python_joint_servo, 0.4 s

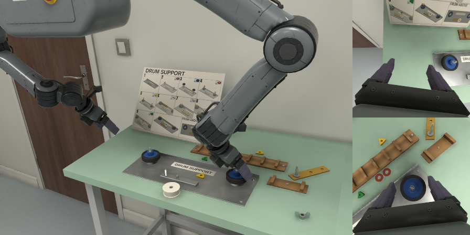R joints 9 60 -93 105 40 -57 -88, 239 -365 49, 46 -29 -84, -55 -84 0, 85. L joints 17 52 -102 119 45 -51 -137, 250 157 119, 54 -16 -83, -28 -96 0, 85. Torso joints 688. Base. Camera -599 -604 608, 81 43 -39, 44 -89 -8
right.servo_j([0.156, 1.046, -1.620, 1.827, 0.702, -0.995, -1.540])
right.gripper.move(0.085)
left.servo_j([0.296, 0.903, -1.781, 2.077, 0.778, -0.891, -2.396])
left.gripper.move(0.085)
torso.move(0.688)
base.move(0.000, 0.000, 0.000)

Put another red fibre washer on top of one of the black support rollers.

right.servo_j([0.210, 1.107, -1.607, 1.947, 0.653, -1.005, -1.636])
right.gripper.move(0.045)
